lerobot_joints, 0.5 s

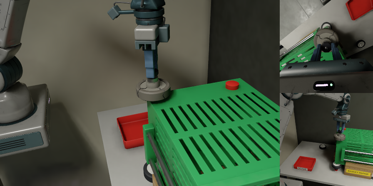R joints 27 24 -14 82 6 74 -11, 489 -317 416, -1 0 -100, 50 87 0, 29. Torso joints 516. Base. Camera 307 -927 691, 20 86 -47, 96 -27 -7
{"j1.pos": 26.6, "j2.pos": 24.2, "j3.pos": -13.8, "j4.pos": 82.3, "j5.pos": 5.5, "j6.pos": 74.4, "j7.pos": -11.0, "grip.pos": 26, "t1.pos": 515.7, "forward.pos": 0.0, "left.pos": 0.0, "turn_left.pos": 0.0}

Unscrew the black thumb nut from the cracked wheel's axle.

{"j1.pos": 35.4, "j2.pos": 23.7, "j3.pos": -1.4, "j4.pos": 82.2, "j5.pos": 0.7, "j6.pos": 74.3, "j7.pos": -73.7, "grip.pos": 0, "t1.pos": 515.7, "forward.pos": 0.0, "left.pos": 0.0, "turn_left.pos": 0.0}
